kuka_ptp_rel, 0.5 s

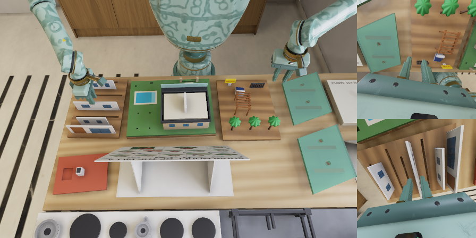R joints 88 64 -113 100 -119 74 -78, 424 -377 96, 0 0 -100, 99 11 0, 20. L joints 108 82 -125 135 -130 87 25, 299 338 172, 0 0 -100, -8 -100 0, 26. Torso joints 407. Base. Camera 915 48 878, -49 -8 -87, -13 99 -2

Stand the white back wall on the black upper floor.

R: PTP_REL {A1 -2.02, A2 -0.84, A3 0.05, A4 -1.39, A5 -0.05, A6 -2.06, A7 0.68}
